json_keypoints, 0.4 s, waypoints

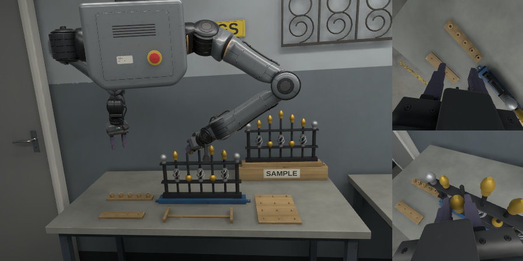R 228 -182 1058, 77 34 -53, 40 -92 0, 26. L 343 162 1073, 19 7 -98, 37 -93 0, 44. Base. Camera -1088 -66 1468, 97 -11 -24, -12 -99 -6
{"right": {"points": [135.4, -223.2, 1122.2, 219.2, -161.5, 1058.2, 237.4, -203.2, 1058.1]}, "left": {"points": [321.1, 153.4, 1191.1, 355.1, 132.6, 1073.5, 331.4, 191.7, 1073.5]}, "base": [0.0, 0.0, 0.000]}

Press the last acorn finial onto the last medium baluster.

{"right": {"points": [181.1, -196.0, 1124.2, 280.7, -157.3, 1068.9, 286.2, -176.5, 1068.9]}, "left": {"points": [321.3, 153.5, 1191.1, 355.4, 132.5, 1073.6, 331.7, 191.7, 1073.5]}, "base": [-0.1, 0.0, 0.000]}
